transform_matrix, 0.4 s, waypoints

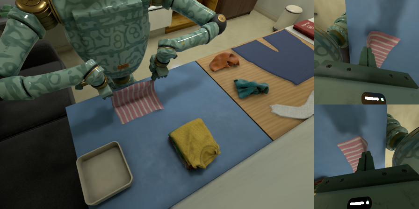R 263 -115 148, -23 18 -96, -97 -3 22, 2. L 259 125 147, -24 -17 -96, 97 -5 -23, 1. Base. Camera 777 -129 746, -49 27 -83, 45 89 2
right matrix: -0.006 -0.974 -0.226 0.263 -0.984 -0.035 0.177 -0.115 -0.180 0.223 -0.958 0.148; gripper: 0.002
left matrix: 0.009 0.971 -0.237 0.259 0.983 -0.052 -0.174 0.125 -0.181 -0.232 -0.956 0.147; gripper: 0.001
base: 0.000 0.000 0.000

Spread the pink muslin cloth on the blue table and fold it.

right matrix: -0.004 -0.955 -0.296 0.290 -0.984 -0.049 0.169 -0.114 -0.176 0.292 -0.940 0.133; gripper: 0.005
left matrix: 0.012 0.949 -0.314 0.291 0.984 -0.066 -0.164 0.124 -0.176 -0.307 -0.935 0.132; gripper: 0.004
